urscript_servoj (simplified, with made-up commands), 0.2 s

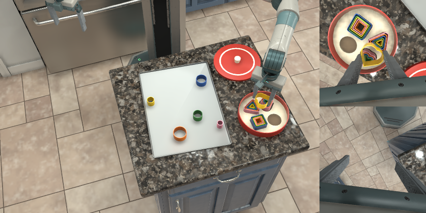R joints 103 50 -84 126 106 -98 77, 469 -229 235, 0 0 -100, 0 100 0, 128. L joints 75 81 -76 85 -92 89 -8, 504 674 86, 0 -1 -100, -19 -98 1, 57. Torso joints 768. Base. Camera 1483 633 1481, -49 -22 -84, -33 94 -6
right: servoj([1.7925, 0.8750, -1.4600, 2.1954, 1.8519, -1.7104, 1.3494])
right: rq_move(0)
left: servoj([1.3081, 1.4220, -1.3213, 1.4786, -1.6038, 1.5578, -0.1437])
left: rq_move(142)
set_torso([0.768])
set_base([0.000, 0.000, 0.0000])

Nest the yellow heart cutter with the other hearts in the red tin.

right: servoj([1.7920, 0.8750, -1.4605, 2.1943, 1.8511, -1.7108, 1.3484])
left: servoj([1.2801, 1.4729, -1.3282, 1.4776, -1.5920, 1.5204, -0.1757])
left: rq_move(152)
